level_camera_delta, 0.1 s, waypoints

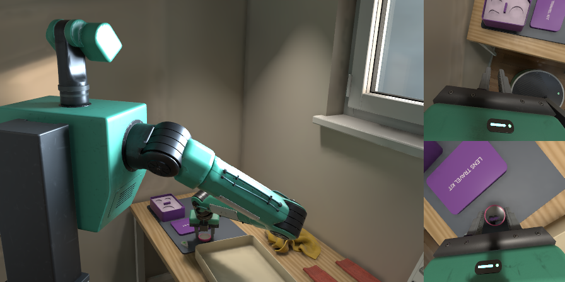R -13 782 1341, 2 91 40, 100 0 -5, 49. L -376 625 1430, 20 91 37, 52 22 -83, 18. Base. Camera 812, 1 28 96, 100 -2 0

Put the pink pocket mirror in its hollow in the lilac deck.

R500470500500502501498 L500499500 B500501500
